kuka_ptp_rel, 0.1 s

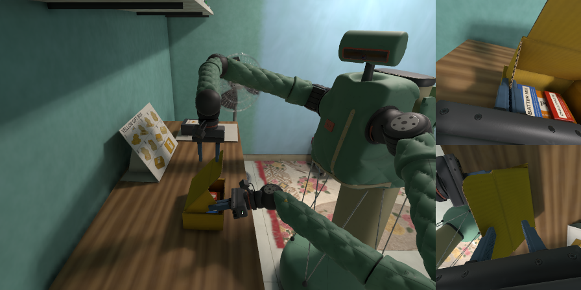R joints 109 25 -101 101 106 -84 4, 735 34 239, 1 0 -100, 94 -35 1, 49. L joints 56 55 -73 129 -1 -52 74, 753 138 101, 90 -34 -26, -35 -94 -1, 2. Torso joints 584. Base. Camera 939 815 689, -26 -86 -44, -96 29 0

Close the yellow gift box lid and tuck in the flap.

R: PTP_REL {A1 -0.16, A2 0.03, A3 0.06, A4 0.36, A5 0.06, A6 0.14, A7 0.32}
L: GRIP(0.4)
